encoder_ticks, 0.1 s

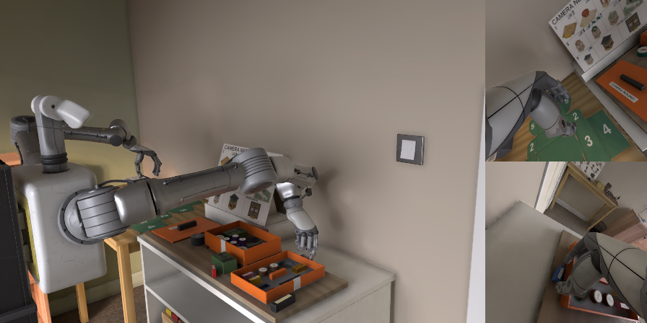R joints 94 36 -110 50 -82 90 -50, 733 -244 69, 2 12 -99, -21 -97 -12, 28, tips 13 20 134, 16 82 136, 7 47 80, -11 44 71. L joints 42 111 -44 119 90 -46 30, 548 522 236, 0 0 -100, -100 7 0, 54, tips 13 -16 134, 25 -86 135, 6 -86 135, -11 -87 131. Torso joints 627. Base. Camera -212 -1167 665, 59 78 -21, 79 -61 -4
3122,2460,799,2615,1111,3073,1483,28,13,20,134,16,82,136,7,47,80,-11,44,71,2531,3313,1549,3406,3069,1524,2384,54,13,-16,134,25,-86,135,6,-86,135,-11,-87,131,627,0,0,2048

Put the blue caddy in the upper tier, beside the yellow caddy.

3123,2462,799,2621,1109,3068,1489,29,14,19,134,16,82,136,7,47,80,-11,44,71,2531,3313,1549,3406,3069,1524,2384,54,13,-15,133,25,-86,135,6,-86,135,-11,-87,131,627,0,0,2048
